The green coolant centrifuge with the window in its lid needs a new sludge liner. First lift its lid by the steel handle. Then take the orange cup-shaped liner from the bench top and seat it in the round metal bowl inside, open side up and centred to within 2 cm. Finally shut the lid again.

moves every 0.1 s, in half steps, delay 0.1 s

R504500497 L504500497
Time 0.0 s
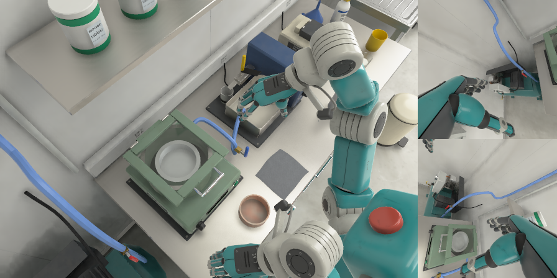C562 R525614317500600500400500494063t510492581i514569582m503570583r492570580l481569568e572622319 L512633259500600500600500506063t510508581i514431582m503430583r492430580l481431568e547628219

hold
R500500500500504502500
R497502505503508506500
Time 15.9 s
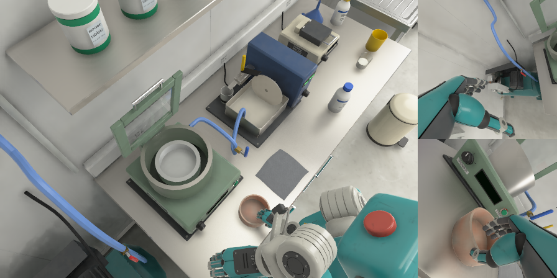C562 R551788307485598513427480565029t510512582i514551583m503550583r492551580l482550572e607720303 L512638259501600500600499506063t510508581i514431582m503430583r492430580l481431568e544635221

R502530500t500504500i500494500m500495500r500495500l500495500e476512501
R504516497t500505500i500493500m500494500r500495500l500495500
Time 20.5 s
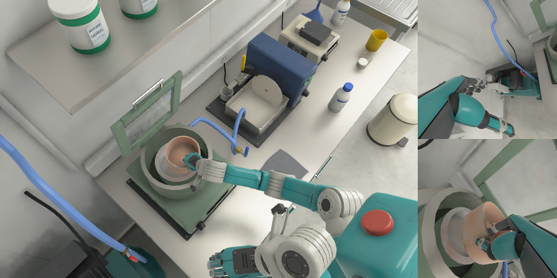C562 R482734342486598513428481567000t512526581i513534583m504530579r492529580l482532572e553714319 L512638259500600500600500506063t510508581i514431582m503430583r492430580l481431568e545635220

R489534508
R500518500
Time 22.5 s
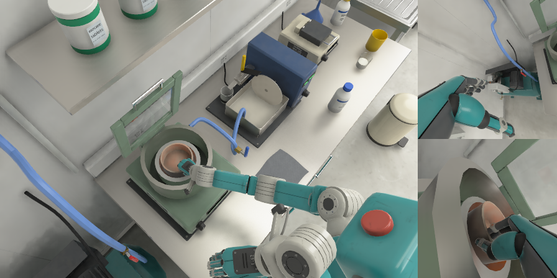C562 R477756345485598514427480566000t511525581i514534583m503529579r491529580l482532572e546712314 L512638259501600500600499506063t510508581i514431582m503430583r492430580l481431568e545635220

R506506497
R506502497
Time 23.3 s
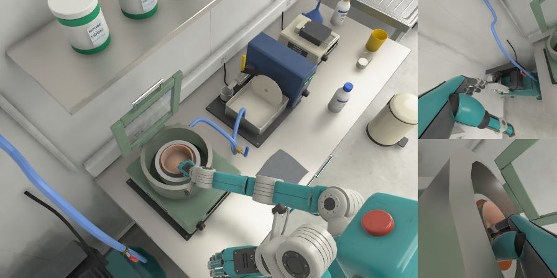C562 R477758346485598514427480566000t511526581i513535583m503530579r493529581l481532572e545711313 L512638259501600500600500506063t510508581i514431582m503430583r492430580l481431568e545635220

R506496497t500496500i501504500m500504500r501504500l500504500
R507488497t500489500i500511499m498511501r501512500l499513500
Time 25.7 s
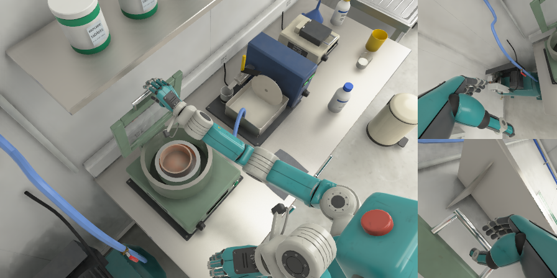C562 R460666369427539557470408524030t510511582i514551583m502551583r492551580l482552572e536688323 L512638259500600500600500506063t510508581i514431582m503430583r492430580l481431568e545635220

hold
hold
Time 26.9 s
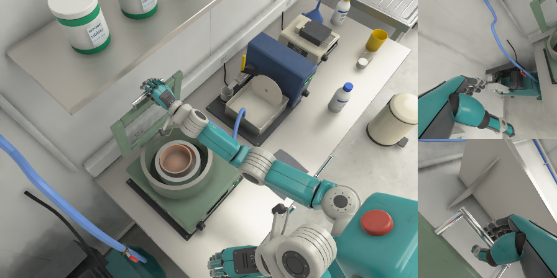C562 R457667370427538557470408524018t510516582i514544583m502543583r491544580l482545572e534685321 L512638259500600500600500506063t510508581i514431582m503430583r492430580l481431568e545635220

R518500488t500504500i500494500m500495500r500495500l500495500
R528502478t500504500i500494500m500495500r500495500l500495500
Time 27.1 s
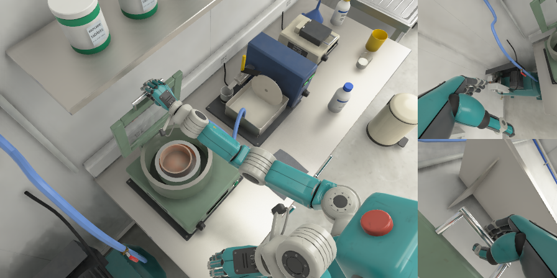C562 R458667369427538557470408524012t510518582i514540583m502540583r491541580l482542572e534685321 L512638259501600500600499506063t510508581i514431582m503430583r492430580l481431568e545635220

R546512463498502498500t500504500i500496500m500495500r500495500l500498500
R563522445497500496500t500504500i500499499m500494500r500501500l500500499
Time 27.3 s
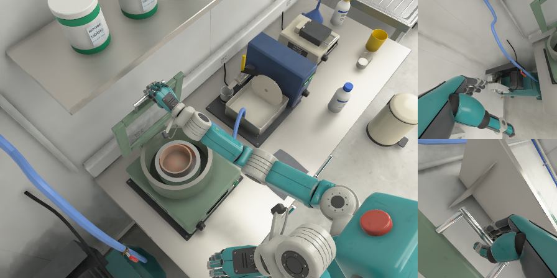C562 R460668367427538557470408524008t510520582i514539584m502537583r491539580l482541573e537689323 L512638259501600500600499506063t510508581i514431582m503430583r492430580l481431568e545635220

R575534433497500494500t500504500
R578546430495500495500t500504500m500499499e566568506
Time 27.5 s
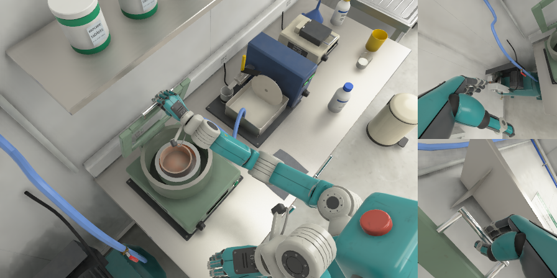C562 R467671361428540556468408525004t510523582i514539583m502535584r491539580l482541572e542697325 L512638259501600500600499506063t510508581i514431582m503430583r492430580l481431568e545635220

R577554431495500495500t500504500e566564496
R573560433497500494500t500505500
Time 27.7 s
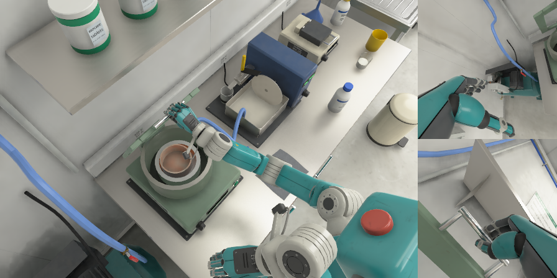C562 R475676354429543556467410527003t510525582i514539583m502536584r491540580l482542572e550705326 L512638259501600500600499506063t510508581i514431582m503430583r492430580l481431568e545635220

R568568438497500494500m501497499r500499500
R564574441495500495500t501507497i500495498m501495498
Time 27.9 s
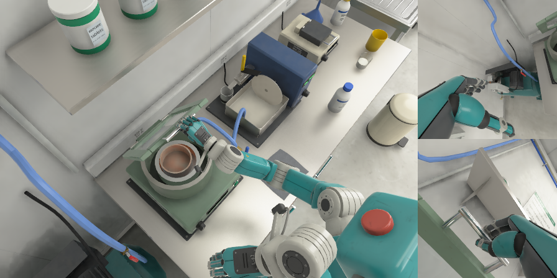C562 R482683348430545555465411527002t510526583i514540583m502536583r491541580l482542572e557712324 L512638259501600500600499506063t510508581i514431582m503430583r492430580l481431568e545635220

R561580446495500495500t501512494i499491497m501493497r501498499
R556586451495500495500t502515492i499490496r501497499
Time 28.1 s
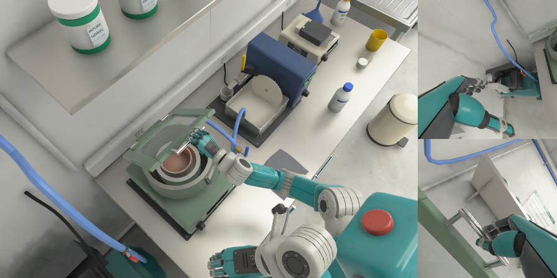C562 R489691342430547554463412529000t510527582i514539583m503535583r491540580l482542572e564718320 L512638259501600500600499506063t510508581i514431582m503430583r492430580l481431568e545635220

R551590456495500495500i499492497e567534447
R547594459497500494500t501513494r500499500e563526443
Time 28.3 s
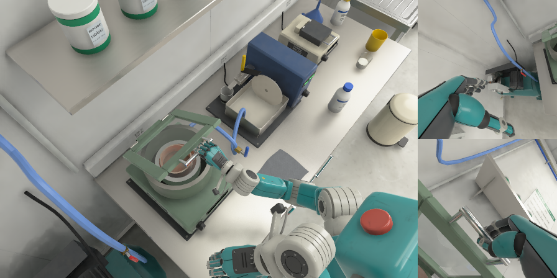C562 R494701338431549553461413531000t511529581i513537582m503534583r492538580l482542572e572723315 L512638259501600500600499506063t510508581i514431582m503430583r492430580l481431568e545635220

R542598462497500494500t501511495m500495498e556518449
R535602467495500495500r500499500l501499500e545506469
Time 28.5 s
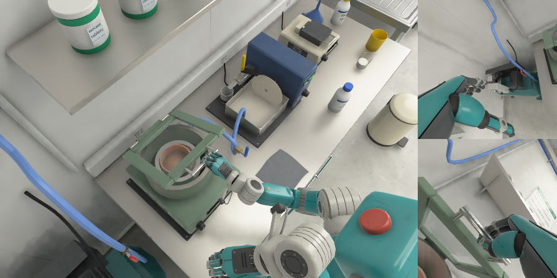C562 R498711334433551553460414532000t511529581i513537582m503533583r492538580l482542572e579726309 L512638259501600500600499506063t510508581i514431582m503430583r492430580l481431568e545635220

R527604472495500495500e533498492
R523602479495500495500e518498501
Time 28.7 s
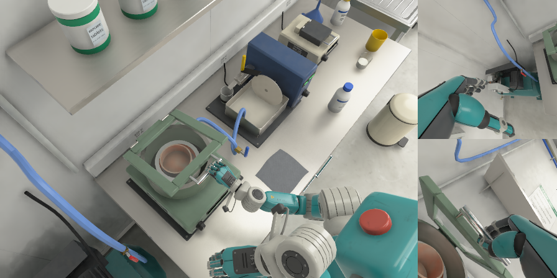C562 R501722331434554552458416533000t510529581i513537582m503533583r492538580l482542572e585727305 L512638259501600500600500506063t510508581i514431582m503430583r492430580l481431568e545635220

R515588485497498494500e504500499
R510572490497498496500e493502497
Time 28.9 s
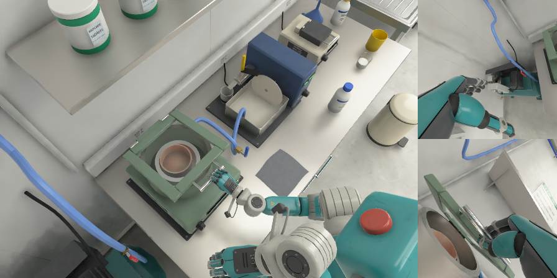C562 R503733330435556551456417535000t511529581i513537582m503533583r492538580l482542572e588727305 L512638259501600500600499506063t510508581i514431582m503430583r492430580l481431568e545635220

R507550493498500498500
R505530493498500498500
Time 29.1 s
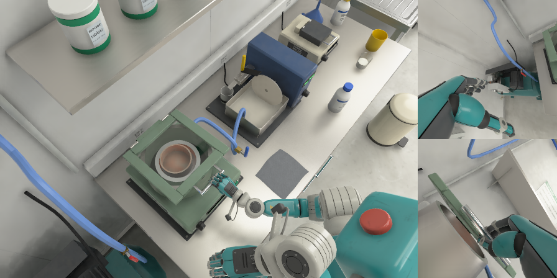C562 R503740329435557551455418535000t511530581i513537582m503533583r492538580l482542572e588727304 L512638259501600500600499506063t510508581i514431582m503430583r492430580l481431568e545635220

R505518495
R505514495i500492497r500498499l499499500
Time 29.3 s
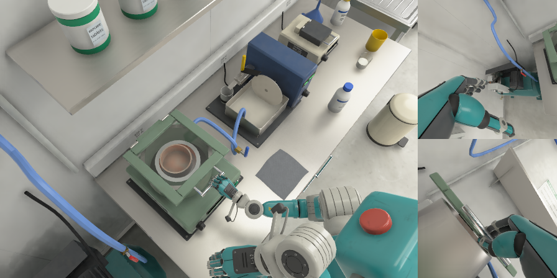C562 R503743329435558550455418536000t511530581i513537582m503533583r492538580l482542572e587727304 L512638259501600500600499506063t510508581i514431582m503430583r492430580l481431568e545635220

R503510495
R503508495
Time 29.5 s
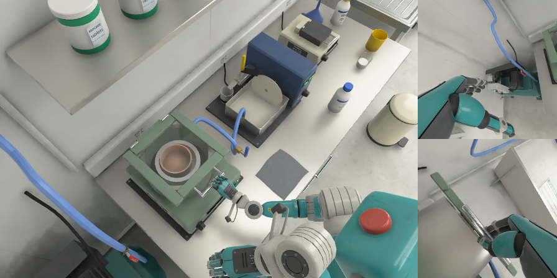C562 R503744329435558550455418536000t511530581i513537582m503533583r492537580l482542572e587727304 L512638259501600500600499506063t510508581i514431582m503430583r492430580l481431568e545635220

R505504495
R505500495500500498500l500497500
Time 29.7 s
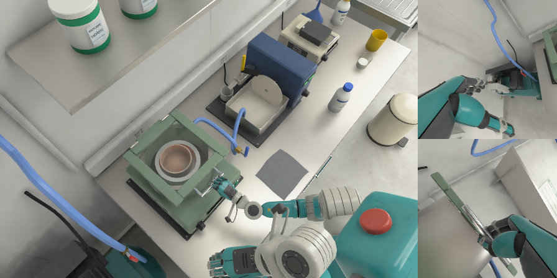C562 R503745329435558550455418536000t511530581i513538582m503533583r492537580l481543572e587727304 L512638259500600500600500506063t510508581i514431582m503430583r492430580l481431568e545635220

R503500495t500508496
hold
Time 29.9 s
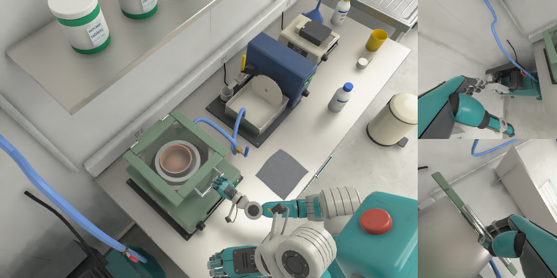C562 R503745329436558550454419536000t511531580i513538582m503534583r492538580l481543572e587727304 L512638259501600500600499506063t510508581i514431582m503430583r492430580l481431568e545635220

hold
R505498495t500504499i500495499m500497499r500499500l500498500
Rt501500500i500499500m500499500r500499500l501500500
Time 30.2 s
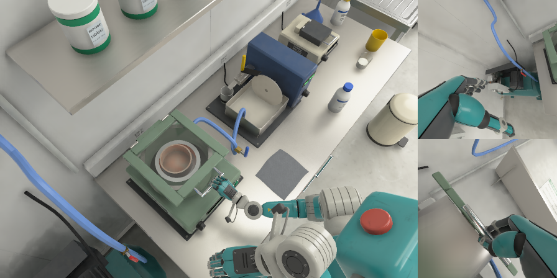C562 R503745329436558550454419536000t510531580i513538582m503534583r492538580l481542572e587727304 L512638259501600500600500506063t510508581i514431582m503430583r492430580l481431568e545635220

Rt500498500i500502500m500502500r500502500l500502500
R505498495t500496500i500503499m500504499r500504500l499504500
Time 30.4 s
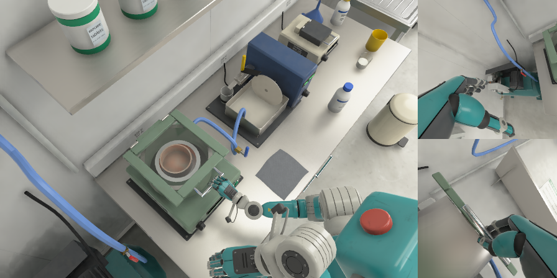C562 R503745329436558550454419536000t511530581i513540583m502535584r492539580l482544573e587727304 L512638259501600500600499506063t510508581i514431582m503430583r492430580l481431568e545635220

R509492492t500488501i500509500m500513499r500508500l499508499
R516482487t500477501i500522499m500525497r500519499l499518498e509496506
